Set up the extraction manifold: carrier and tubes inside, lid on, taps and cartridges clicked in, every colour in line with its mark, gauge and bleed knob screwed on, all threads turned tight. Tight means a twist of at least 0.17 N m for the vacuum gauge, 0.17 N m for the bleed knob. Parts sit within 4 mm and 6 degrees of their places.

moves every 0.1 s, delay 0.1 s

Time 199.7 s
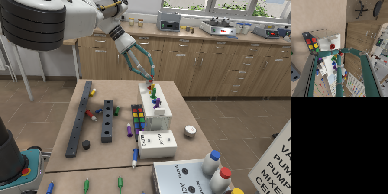C534 R511586411567572485563433461010t500490698i512505699m489505700e445522335

hold
R498501501
hold
hold
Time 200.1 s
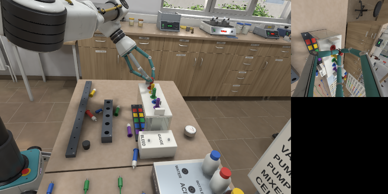C534 R511588411568572484563432462010t500490698i512505699m489505700e445522335

hold
hold
R499500500501500501500
R498501501
R499503500
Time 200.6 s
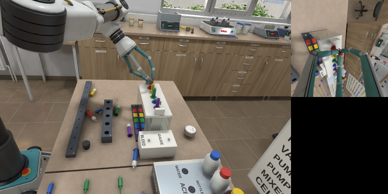C534 R511589411567572485563433461010t500490698i512505699m489505700e445522335

R498505501
R498506501
R498505501
hold
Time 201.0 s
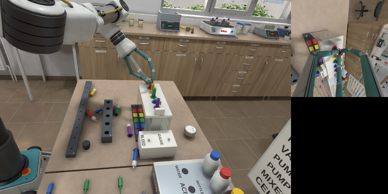C534 R511591411567573485564433461010t500490698i512505699m489505700e445523335

R499501500
Ri490498497
hold
hold
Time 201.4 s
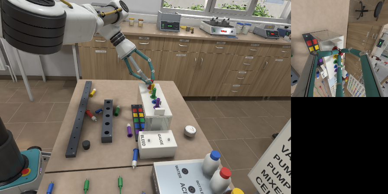C534 R511591411567573485563433461010t500490698i512505700m490505700e445523335

Ri493499498m507499498
Rt500501500i498499499m502500499
Rt500499500i501500500m499500500
Rt500498500i501500500m499500500
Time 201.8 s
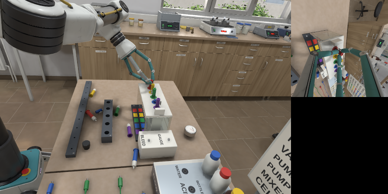C534 R511591411567573485563433461011t500491698i513506700m489506699e445524335

Rt500497500i502501500m498501500
Rt500497500i502501500m498501500
Rt500495500i504503500m495503500
Rt500495501m497503500
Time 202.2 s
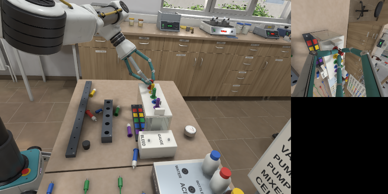C534 R511592411567573485564433461018t500486698i515507700m486507700e445524335

Rt500496501i501502500
hold
R497497501t500499500
R491490503t500499500
R484479504502501500500t500501500i498499499m502499499e503490497
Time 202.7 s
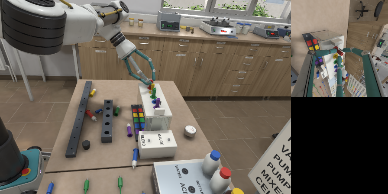C534 R511591411567573485564433461024t500482699i517509700m484509700e445523335

R479459503510507500500t500501500i498499500m501499500e505482490
R475443499519514501500e504482481
R463441492528521502500e501487471
R450450486533526503500e498490463
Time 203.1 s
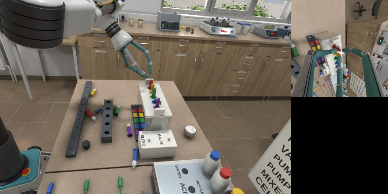C534 R504578412566575489559440447021t500483699i515508700m485508699e446518330

R436467480535529504500e494498460
R426481477534529506500
R420492476533529507500e489507460
R419500476532530508500e487511464
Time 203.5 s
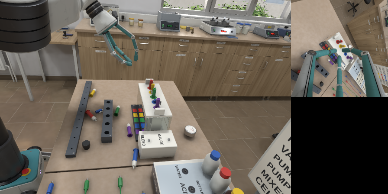C534 R483568406561580500539471412021t500483699i515508700m485508700e443519316

R423511477532531510500e483518464
R430526479532533512500
R445545483532534513500
R461560488532534514500
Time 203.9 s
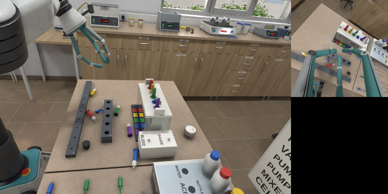C534 R458573400554583511505509401021t500483699i515508700m485508700e436527305

R477572492530533515500
R487577495527531515500
R493575496524528514500
R495567497520524512500
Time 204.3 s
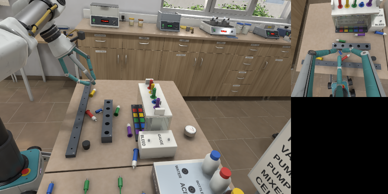C534 R450597398546586521465539415021t500483699i515508700m485508700e424540293

R497553498516519510500
R497538499511514507500
R498522500507508504500
R498510501504504502500
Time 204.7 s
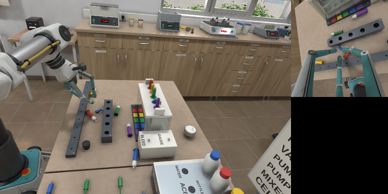C534 R449614397541587527444548433021t500483699i515508700m485508700e417545289

R499503500
hold
hold
hold
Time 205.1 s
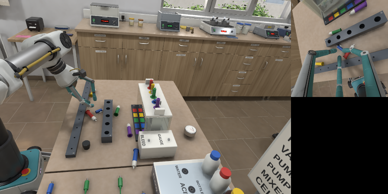C534 R449616397541587528441549435021t500483699i515508700m485508700e416545288

R500503502
R503509503500500501500
R506517505501500502500
R509522507502500502500
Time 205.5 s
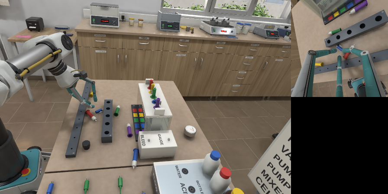C534 R450619398540587528441548435021t500483699i515508700m485508700e416546289

R510525507502500502500
R510525507502499502500
R507520505
R504515503501500501500e500501501
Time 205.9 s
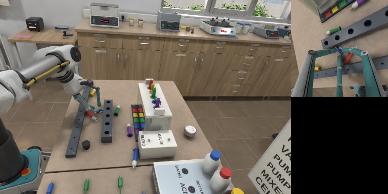C534 R453627400538588530440548436021t500483699i515508700m485508700e415549291

R501510502
R500506501
R499503500
R499502500m499502501
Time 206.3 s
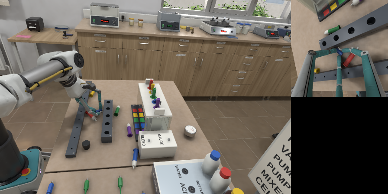C534 R454630401537588531440548436020t500483699i515508699m486507699e415549292

Ri501501500m498503501
Rt500502500i497500500m501501501
Rt500504500i496498500m503500501
hold
Rt500505500i496498500m504499500
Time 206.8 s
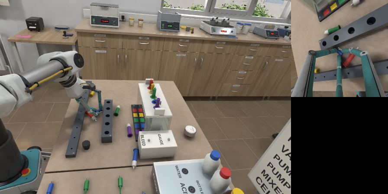C534 R454630401537587531440548436016t500484700i512507700m488506699e415549292

Rt500505500i499500500m500501500
Rt500506500
Rt500507500
Rt500507499
Rt500508499
Rt500509499
hold
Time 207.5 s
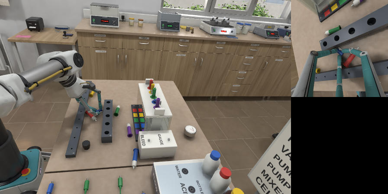C534 R454629401538587531440549437016t500486701i513509700m488507700e415549291

Rt500509498
Rt500510498
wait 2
Rt500506498i498497499m501500500
Rt500510496i493494497m507496498
Rt500511496i492493497
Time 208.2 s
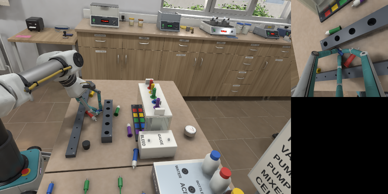C534 R454629401538587532440549437015t500487701i512509700m489506699e415549291

Rm507496497
R498502499
R498498499
R498488499m505499499
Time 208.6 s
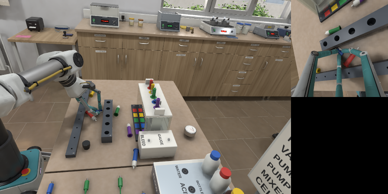C534 R454629401538587531440549437010t500490700i512508700m491504698e415549291

R498478499
R498474500
R498477501t500503499i496499498
R499486501i496498498m503498499
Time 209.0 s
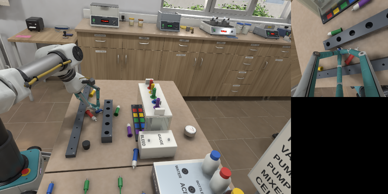C534 R454623400537588531440548436000t500496698i507504698m493504698e417547291

R499492501t500501501i498499501m501499501
Ri499499502
Rt500501501i498499501m502499501
Rt500496500i499500500m501500500
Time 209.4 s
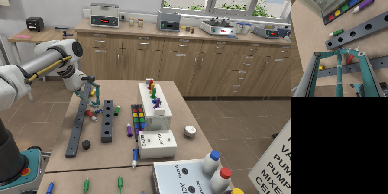C534 R454621401537588531440548436001t500496700i507504700m493504700e417546291

Rt500490500i504503499m496502500
Rt500487500i508505500m492504500
hold
Ri504502500
Rm499501500
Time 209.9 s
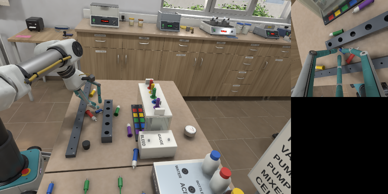C534 R454621401537588531440548436021t500483700i514509700m486508700e417546291

hold
hold
R496498501494498503500t500497500i503502500m497502500
R494496500488496507500t500495500i505503500m495503500
R491493501480493512500
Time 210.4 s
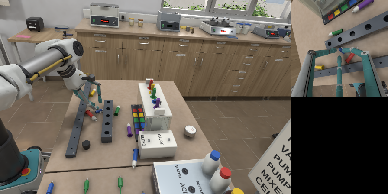C534 R453621400534590526439543433027t500480700i517510699m483510700e419546293

R489492501474490517500
R486491501470488521500
R485491500469487523500
R485491500469486525500
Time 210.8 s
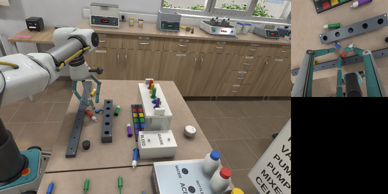C534 R448619398512599500443506418032t500478700i520511700m480511700e429546310

R485492500471486526500e527485566
R486494500474488525500e525478562
R489496500478490522500e521475554
R493500499485493515500e514480538
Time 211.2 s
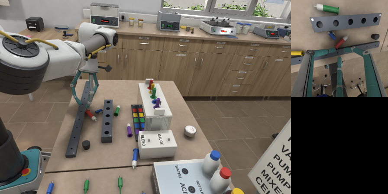C534 R442618396485594469460466415032t500478700i520511700m480511700e437540331

R496503499492496508500e508487521
R497504499e505491509
R498503500499500501500e504493503
hold
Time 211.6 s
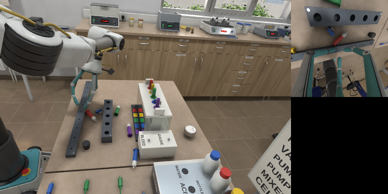C534 R441619395480590462466457416032t500478700i520511700m480511700e440536337

hold
hold
hold
R499507500
R499515501
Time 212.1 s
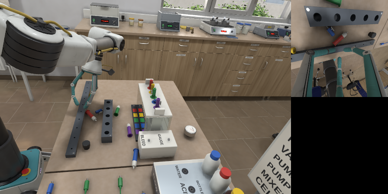C534 R441619395479590462466457416032t500478700i520511700m480511700e440536337

R499521501
R499521501
R499516500500500500500
R499510500
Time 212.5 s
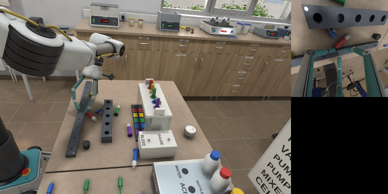C534 R441626396479590462466457416032t500478700i520511700m480511700e439538338

R499504498
R500501496
R503500494
R506499492
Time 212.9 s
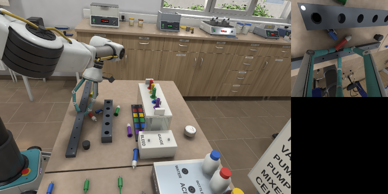C534 R441628394479590462466457416032t500478700i520511700m480511700e438539338

R508499492
R508499492
R508499492
R508499491
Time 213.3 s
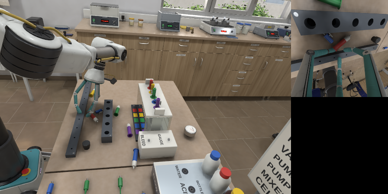C534 R444628392479590462466457416032t500478700i520511700m480511700e439538336

R508499491
R508499491
R508499492
R507498494
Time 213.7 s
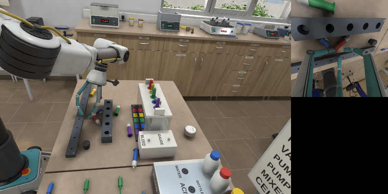C534 R447628388479590462466457416032t500477700i520511700m480511700e439537333

R505498495
hold
R499498500
R496496503
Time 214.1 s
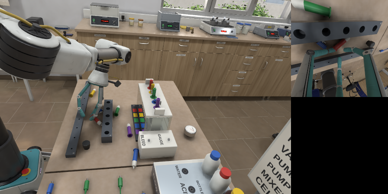C534 R449628387479590462466457416032t500478700i520511700m480511700e439537333

R495486504
R495477504
R497475502
R498479501
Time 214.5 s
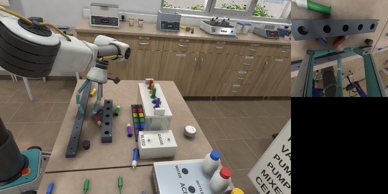C534 R448622388479590462466457416032t500478700i520511700m480511700e440535332

R498487501
R499492501
hold
hold
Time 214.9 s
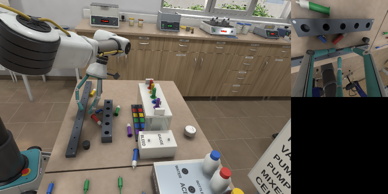C534 R447619388479590462466457416032t500478700i520511700m480511700e441533332

hold
hold
R498498503498497494500t500501500m501499500
R498497505497493488500t500509497i489493496m512493496e505490508
R498497508494488479500t500503500i498499500m503499500e508483517
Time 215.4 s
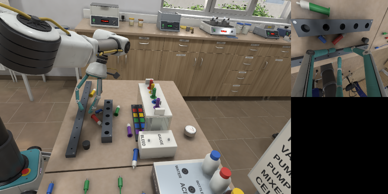C534 R448619389485591460466457416027t500480699i517510699m483510699e441533333

R499496510492485472500t500505499i494496499m507496498e510478527
R499497510491483470500t500515495i483490493m517490493e509477535
R499497510491484471500t500499501i501501501m498501501e507478539
R500498507493487477500e505479535
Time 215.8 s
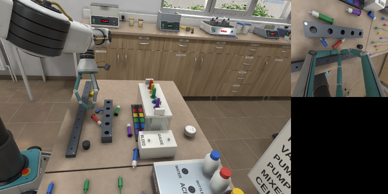C534 R450618391521585452468459414001t500491696i506503695m495502695e444525343

R500498505495491483500e503481531
R500498503497495490500e502485522
R499499501498497495500
R499499500e501494506
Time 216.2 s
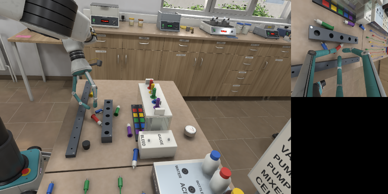C534 R452617392538578450469460414023t500482700i515509699m485509700e445520352

Re501495503
hold
hold
hold
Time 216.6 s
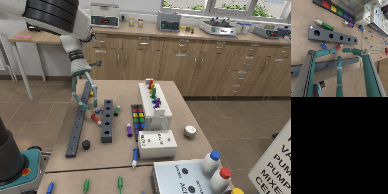C534 R452617392538578450470460414023t500482700i515509699m485509700e445519353

R501503498
R503507495500501500500
R506514491501501501500
R509519488501502501500
R510522487502502501500
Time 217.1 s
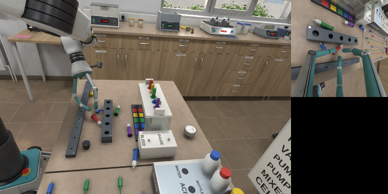C534 R453619391538578450469460414023t500482700i515509699m485509700e445520351

R509522488
R507518491
R503514495
R500509498
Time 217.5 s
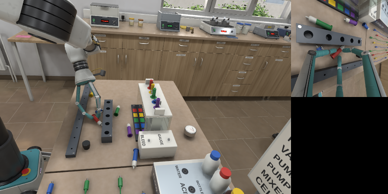C534 R456628386536579451468461414023t500482700i515509699m485509700e445523348

R499506500
hold
R498502500500500501500
hold
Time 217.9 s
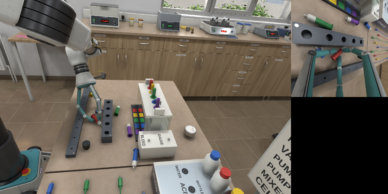C534 R457629386536579451468461414022t500483699i515509699m485509700e444524348

R498501500t500504500i496497500m504497500
hold
Rt500503501i496497500m505497500
Rt500499500m503498499
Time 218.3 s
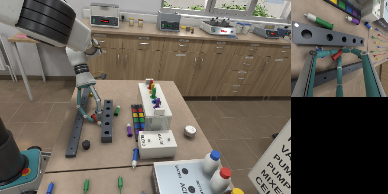C534 R457630386536579451468461414017t500487699i514508700m486508700e444524348

Rt500504499i492495497m508495497
Rt500506498i490494496m509494496
R499499500t500506498i490495496
R498497500
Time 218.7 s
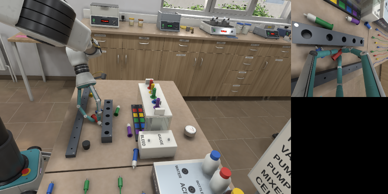C534 R457629386536579451468461414015t500487699i513507699m488508700e444524348

R498489500i491496497
R498479500t500505498i494497498m506495497
R499474501t500504499i499499500m505495498
R499475501i502501501m504493498
